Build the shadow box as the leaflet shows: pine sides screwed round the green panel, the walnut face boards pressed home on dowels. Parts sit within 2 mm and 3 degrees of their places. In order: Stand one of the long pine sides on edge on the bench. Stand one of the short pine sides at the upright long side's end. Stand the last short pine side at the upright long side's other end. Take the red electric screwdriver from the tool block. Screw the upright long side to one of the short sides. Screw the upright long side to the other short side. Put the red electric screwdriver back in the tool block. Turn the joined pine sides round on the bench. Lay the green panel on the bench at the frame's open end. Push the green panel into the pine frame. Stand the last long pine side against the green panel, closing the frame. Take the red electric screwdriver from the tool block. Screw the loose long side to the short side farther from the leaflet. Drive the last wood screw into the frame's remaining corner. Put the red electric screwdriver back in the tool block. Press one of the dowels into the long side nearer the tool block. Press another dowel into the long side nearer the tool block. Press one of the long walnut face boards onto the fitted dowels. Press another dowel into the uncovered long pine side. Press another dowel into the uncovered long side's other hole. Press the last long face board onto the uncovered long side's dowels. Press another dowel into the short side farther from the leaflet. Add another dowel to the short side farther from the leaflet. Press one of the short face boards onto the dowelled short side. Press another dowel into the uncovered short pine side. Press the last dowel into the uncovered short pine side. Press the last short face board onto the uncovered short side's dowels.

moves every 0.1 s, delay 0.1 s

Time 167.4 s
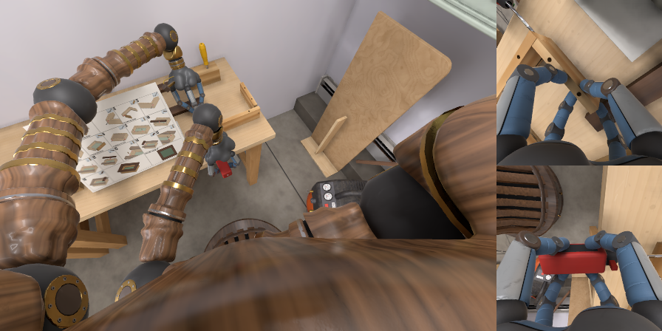C565 R472675337501600500534499594049t500463677i533494676m494532675r462502676e455603234 L438669404517592466410501457012t500515680i541500675m500484681r443500679e393585332

hold
R498497504
R498497505
R497498506
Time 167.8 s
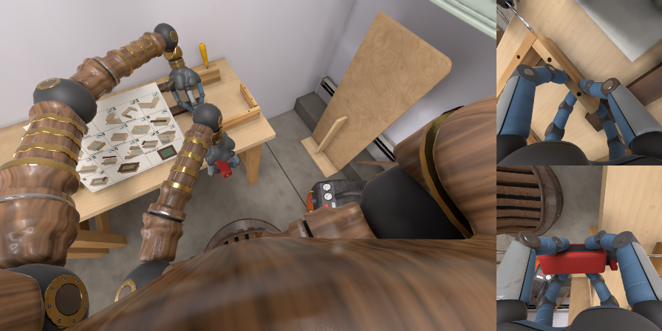C565 R472675337501600500534500594049t500463677i533494676m494532675r462502676e454603234 L438669404518592466410501457012t500515680i541500675m500484681r443500679e393585332

R497498506
R497498506
R497498506
R497498507
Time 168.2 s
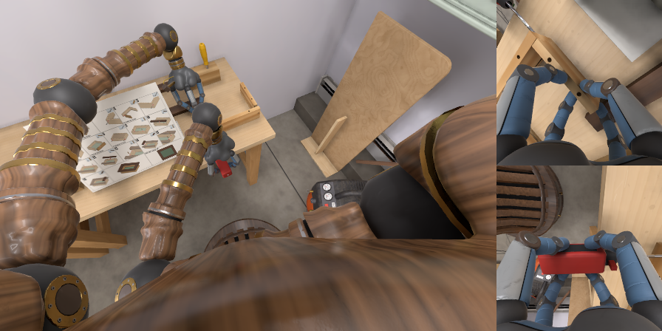C565 R472675337501600500534500594049t500463678i533493676m493531675r462502676e454603235 L438669404518592466410501457012t500515680i541500675m500484681r443500679e393585332

hold
R497497506 Lt500496498i499501503m500506496r503500500
R496497506 Lt500493498i496501503m501508495r505499500
Lt500490496i493501502m501510494r507500500
